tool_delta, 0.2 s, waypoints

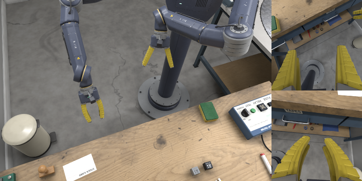R -175 937 432, 21 78 -58, -94 -1 -35, 43. L 137 797 662, -3 83 -56, -100 0 5, 110. Camera 1809, 3 84 54, 100 -3 0

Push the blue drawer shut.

R500499499501499500536 L500500500500500500499
